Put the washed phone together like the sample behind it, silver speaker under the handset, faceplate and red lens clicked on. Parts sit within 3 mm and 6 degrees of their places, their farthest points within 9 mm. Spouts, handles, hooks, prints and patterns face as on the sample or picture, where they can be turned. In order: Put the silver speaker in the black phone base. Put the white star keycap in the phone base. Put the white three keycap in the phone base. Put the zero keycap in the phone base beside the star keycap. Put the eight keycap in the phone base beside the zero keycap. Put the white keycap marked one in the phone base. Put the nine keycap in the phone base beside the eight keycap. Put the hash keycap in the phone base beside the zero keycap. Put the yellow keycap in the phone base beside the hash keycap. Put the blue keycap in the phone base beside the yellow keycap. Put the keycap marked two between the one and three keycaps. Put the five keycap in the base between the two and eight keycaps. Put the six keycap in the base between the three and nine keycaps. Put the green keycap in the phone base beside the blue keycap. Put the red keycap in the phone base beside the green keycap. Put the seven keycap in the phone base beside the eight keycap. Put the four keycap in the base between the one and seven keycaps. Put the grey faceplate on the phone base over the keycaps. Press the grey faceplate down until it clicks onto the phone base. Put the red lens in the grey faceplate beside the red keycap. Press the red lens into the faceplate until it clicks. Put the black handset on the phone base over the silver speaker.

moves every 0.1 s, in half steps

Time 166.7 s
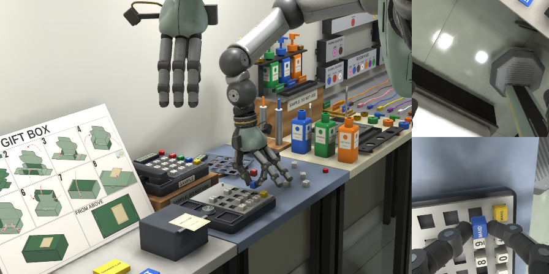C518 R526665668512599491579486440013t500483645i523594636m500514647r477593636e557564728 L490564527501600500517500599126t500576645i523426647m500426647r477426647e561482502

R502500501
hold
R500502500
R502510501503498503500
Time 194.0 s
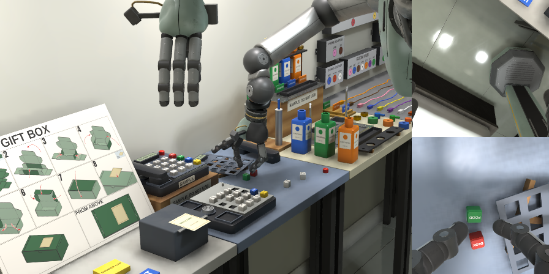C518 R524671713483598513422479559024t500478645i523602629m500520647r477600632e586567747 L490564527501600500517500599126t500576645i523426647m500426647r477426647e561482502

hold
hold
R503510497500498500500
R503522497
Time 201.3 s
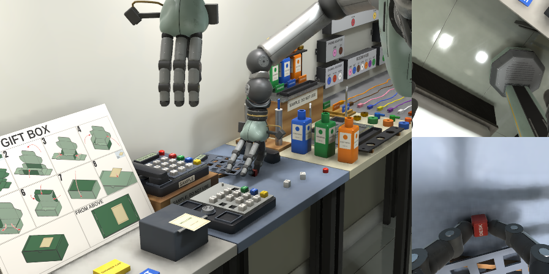C518 R529677720492599488444486418013t500484645i523598633m500515647r477602629e592562750 L490564527501600500517500599126t500576645i523426647m500426647r477426647e561482502

R502490500500498500500i500501499r500497503
R501472496500496500500t500504499m500494498r500496503
R493456479500480500500i500500499r500495504
R484450452500452500500i500501499m500495499r500495504e468482493
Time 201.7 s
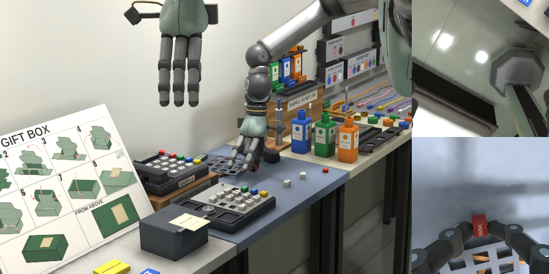C518 R529672718493599488450486414012t500484645i523596635m500514646r477598633e592560751 L490564527501600500517500599126t500576645i523426647m500426647r477426647e561482502

R477454431500434500500e447488484
R472466425502426500500i500502498r500496503e432492475
R471478423502422500500
R473484422500422498500
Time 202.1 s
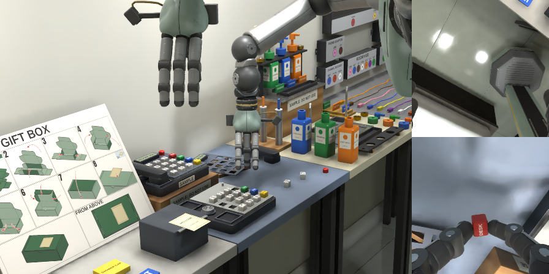C518 R524665705499599486494486401012t500484645i523594636m500514647r477594636e579558746 L490564527501600500517500599126t500576645i523426647m500426647r477426647e561482502

R473488422500422498500
R476494424500424500500
R476498424500426500500
R476500426500428500500e423494438
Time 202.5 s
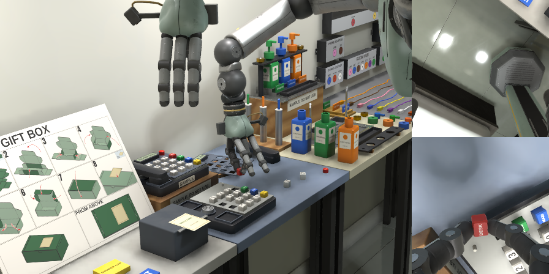C518 R518663688507599488550486415012t500484645i523592638m500514647r477593636e563559735 L490564527501600500517500599126t500576645i523426647m500426647r477426647e561482502

R480504441500442500500
R486508460500460502500
R495508481500480502500
R501502496500494500500
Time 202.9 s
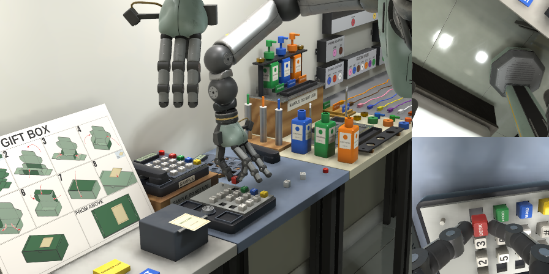C518 R514665677511599492579486440012t500484645i523592638m500514647r477593636e554558727 L490564527501600500517500599126t500576645i523426647m500426647r477426647e561482502

hold
hold
hold
R500508500500500502500
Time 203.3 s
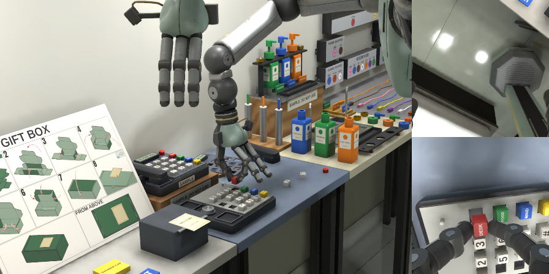C518 R514665677511599492579486440012t500484645i523592638m500514647r477593636e553558726 L490564527501600500517500599126t500576645i523426647m500426647r477426647e561482502

R500518500503500503500
R502518500
R502514500
R502510501
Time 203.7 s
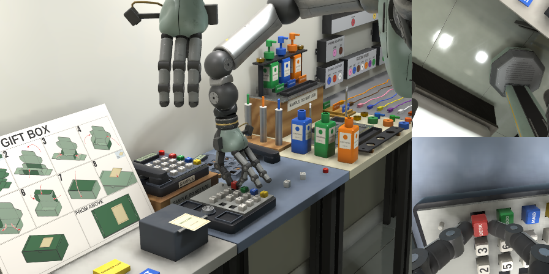C518 R513668677510599493579488440012t500484645i523592638m500514647r477593636e553560725 L490564527501600500517500599126t500576645i523426647m500426647r477426647e561482502

R502506501
hold
R502500500
hold
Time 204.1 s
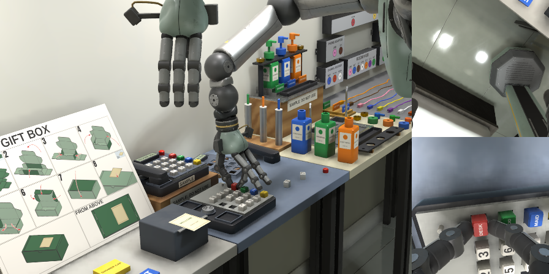C518 R513669677510599493579488440012t500484645i523592638m500514647r477593636e553561725 L490564527501600500517500599126t500576645i523426647m500426647r477426647e561482502

hold
R500498502t500502499i500504497m500496499
Rt500501500i500501499m500499500
Rt500499500i500501500m500501500
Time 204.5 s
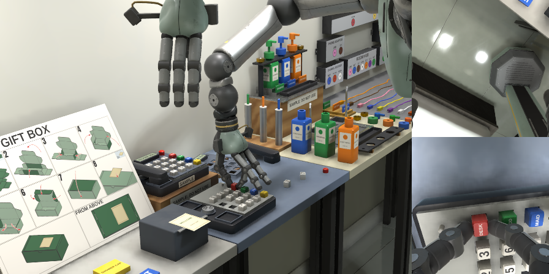C518 R513669677510599493579488440013t500484645i523593637m500515647r477593636e553561725 L490564527501600500517500599126t500576645i523426647m500426647r477426647e561482502

hold
Rt500499500i500501499m500501500
R502496501t500498500
R512484507500498500500t500496500m500503500
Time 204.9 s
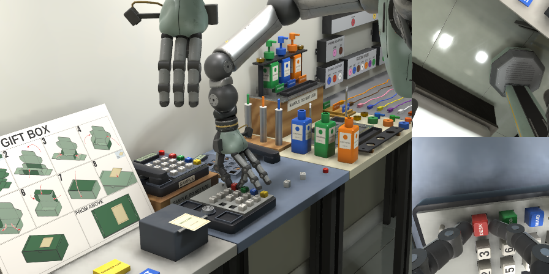C518 R513669677510599493579488440015t500483646i523592638m500516647r477593636e553561725 L490564527501600500517500599126t500576645i523426647m500426647r477426647e561482502

R527472518500492500500t500499500m500501500
R561472541498482500500t500496500i500503498m500504500r500504497
R593482562498474500500i500507495m500502499r500506495
R607494571500470500500t500498499i500508494r500507494
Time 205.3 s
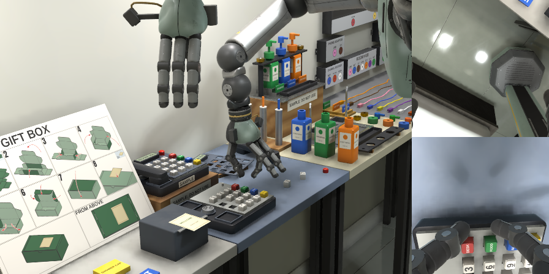C518 R523665683511599494585488448020t500480646i523594636m500518647r477595635e563557736 L490564527501600500517499599126t500576645i523426647m500426647r477426647e561482502

R607502571500468498500i500506495r500506495
R607510571500468498500i500504496e582488550
R607516571500470498500r500502499e587486547
R602520566500470498500i500502498r500502499
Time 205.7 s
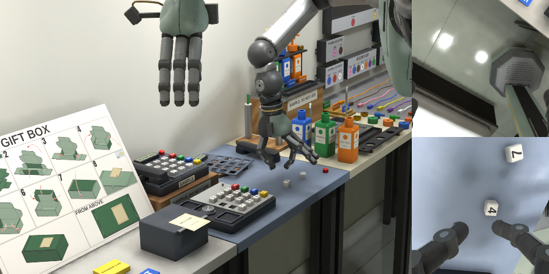C518 R546666699512599496594487470023t500479645i523600631m500519646r477601630e582554748 L490564527501600500517500599126t500576645i523426647m500426647r477426647e561482502

R593522560500472498500i500503498
R566520542500482500500i500502498
R539518524502490500500i500503497
R516510508
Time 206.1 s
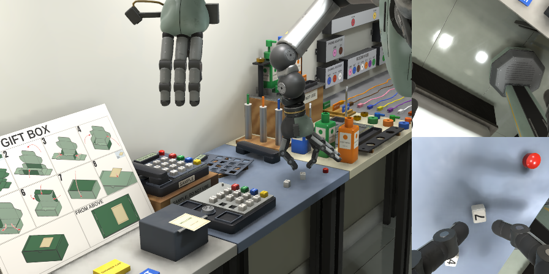C518 R564671711513599498598486487023t500479645i523601631m500519646r477603629e595554753 L491564527501600500517500599126t500576645i523426647m500426647r477426647e561482502

hold
R500498500500500500500
hold
hold
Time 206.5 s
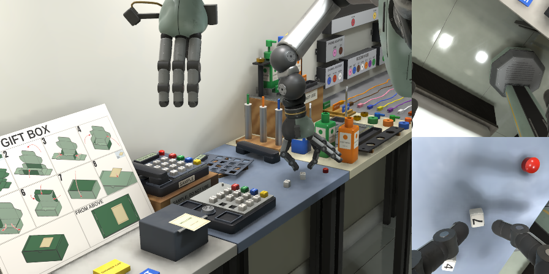C518 R564671711514599498598486488023t500479645i523602629m500519646r477603629e596554753 L490564527501600500517500599126t500576645i523426647m500426647r477426647e561482502

R502510500500498500500
R500522498
R500524498
R500518498t500501500m500499500
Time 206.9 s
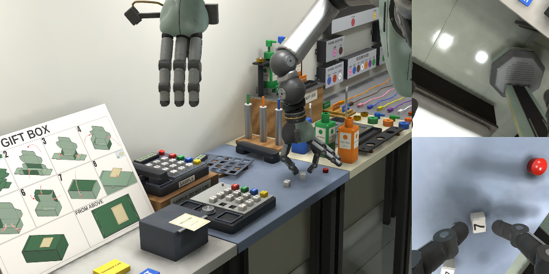C518 R564675711514599498598486488023t500479645i523602629m500519646r477603629e594556752 L490564527501600500517500599126t500576645i523426647m500426647r477426647e561482502

R502510500t500504500m500496500
R502504500
Rt500504500m500496500
R502500500t500504500m500496500
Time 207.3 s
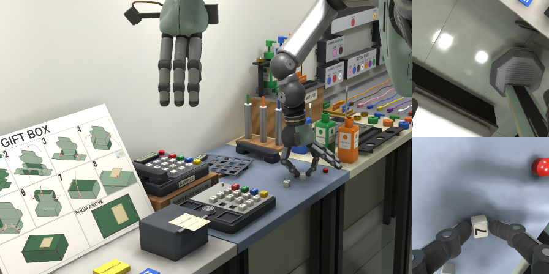C518 R564677711514599498598486488017t500482645i523602629m500516646r477603629e593556752 L490564527501600500517500599126t500576645i523426647m500426647r477426647e561482502

Rt500504500m500496500
R502496500t500499500m500499500
R501478498t500501499i500498502m500496498r500498501
R494458491i500495504r500497503
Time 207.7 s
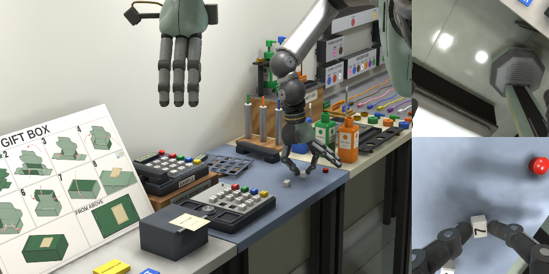C518 R563674710514599498598486488013t500483645i523602630m500514646r477601630e594556752 L490564527501600500517500599126t500576645i523426647m500426647r477426647e561482502

R471440466500508500500t500504499i500494505m500496499r500496503
R450434436500516500500i500494505r500494505
R430448416500520500500i500495504r500495504e410488468
R422468408500522500500r500495504
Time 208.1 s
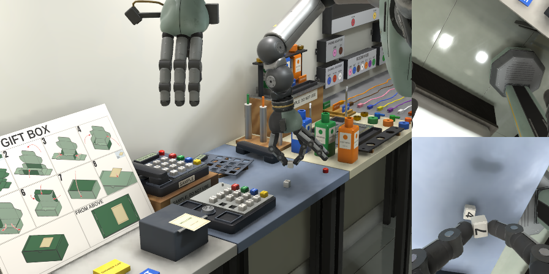C518 R551662696513599497596487477013t500484645i523595635m500514647r477596635e584553749 L490564527501600500517500599126t500576645i523426647m500426647r477426647e561482502

R421480404500522500500i500497502m500495498
R423488403500524498500
R421492402500524500500
R419496402498524500500
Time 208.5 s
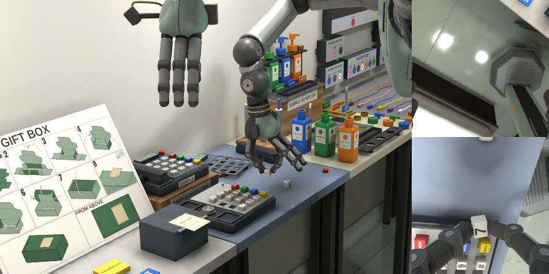C518 R533660675513599495591486460012t500484645i523593637m500514646r477594636e562555736 L490564527501600500517500599126t500576645i523426647m500426647r477426647e561482502

R419500402498524500500
R422504406500524502500e426512415
R427508411500522502500
R433512419500520500500
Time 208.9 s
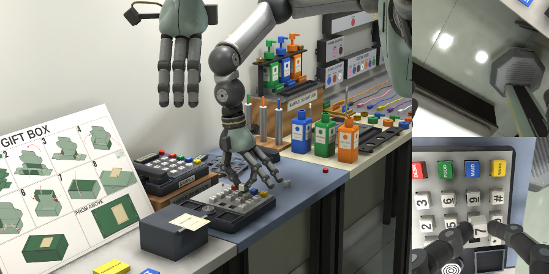C518 R516661654512599493582486445012t500484645i523593637m500514646r477594637e546558717 L490564527501600500517500599126t500576645i523426647m500426647r477426647e561482502

R456518445498514500500
R477518471499506502500
R492512492
hold
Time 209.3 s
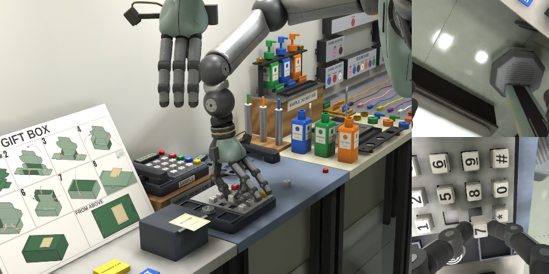C518 R511665648511599492579486441012t500484645i523593637m500514646r477594637e541562708 L490564527501600500517500599126t500576645i523426647m500426647r477426647e561482502

hold
hold
R502498501500502500500
hold
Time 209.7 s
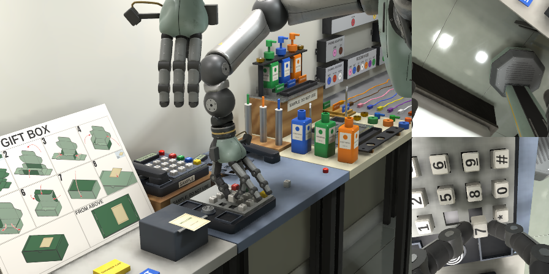C518 R511665648511599492579486440012t500484645i523593637m500514646r477594637e541562708 L490564527501600500517499599126t500576645i523426647m500426647r477426647e561482502

R502502501
R500512502502500500500
R501518504501500498500
R502516501
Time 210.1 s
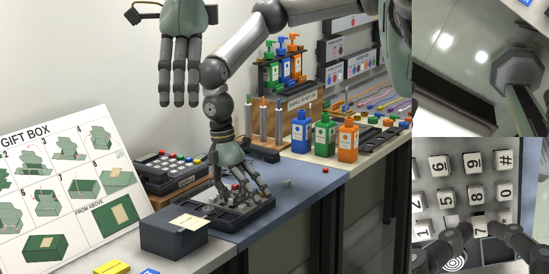C518 R511668648512599492579486440012t500484645i523593637m500514646r477594637e541563707 L490564527501600500517500599126t500576645i523426647m500426647r477426647e561482502

R502512501
R502508501
R502504501
hold
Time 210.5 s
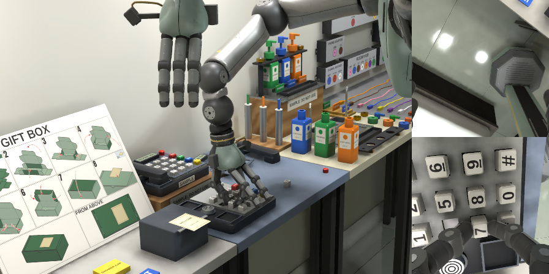C518 R511669648512599492579485440012t500484645i523593637m500514646r477594637e541564706 L490564527501600500517500599126t500576645i523426647m500426647r477426647e561482502

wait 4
R503498503
hold
hold
hold
Rt500501500m500498500
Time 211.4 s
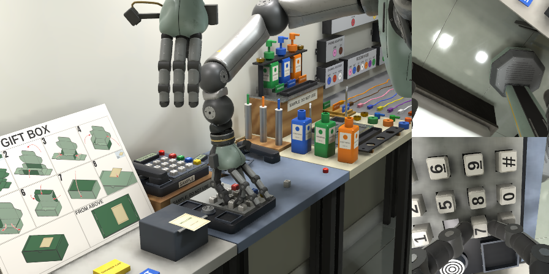C518 R511669648512599492579485440012t500484645i523593637m500514646r477594637e541564706 L490564527501600500517500599126t500576645i523426647m500426647r477426647e561482502

R500498502t500499500m500499500
Rm500501500
Rt500499500
Rt500499500m500501500
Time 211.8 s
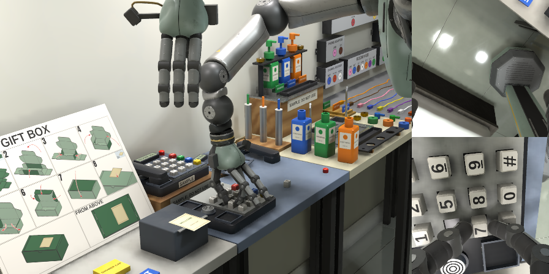C518 R511669649512599492579485440015t500483645i523593637m500515647r477594637e541564706 L490564527501600500517500599126t500576645i523426647m500426647r477426647e561482502

R502496501t500498500m500502500
R505480503500502500500t500498500m500502500
R509462510500508500500t500499500i500502498m500501500r500502498
R529450534500526500500t500497500i500506496m500504500r500505496
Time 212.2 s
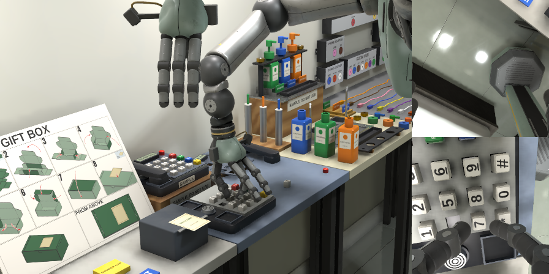C518 R512664650512599492576486436018t500481645i523593636m500517647r477594636e542562708 L490564527501600500517499599126t500576645i523426647m500426647r477426647e561482502

R549446560499548502500i500508494r500507494
R563460575499562502500i500507495r500507495e569484601
R569476580500566500500i500503497r500505496
R569490580500568498500t500499500i500503497
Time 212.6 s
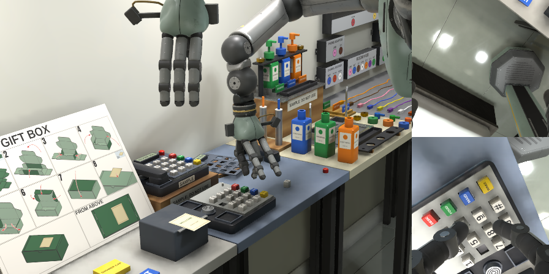C518 R525656666506599488540486409024t500479645i523601631m500520647r477602630e556559729 L490564527501600500517500599126t500576645i523426647m500426647r477426647e561482502

R569498580500570500500i500502498
R568504578500568500500
R568508578500568500500
R569516580500568500500
